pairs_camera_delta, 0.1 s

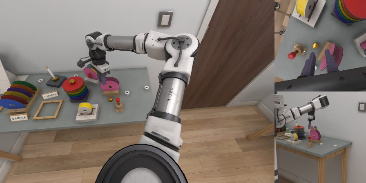R -199 -59 654, -8 71 70, -71 -53 46, 25. Base. Camera 618, 0 -65 -76

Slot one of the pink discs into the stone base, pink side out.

position x=+11 y=-16 z=+10 rotation rx=+2.3 ry=+17.8 rz=+15.8 grip=-4 | base forward=+0 left=+0 turn_left=+0.0
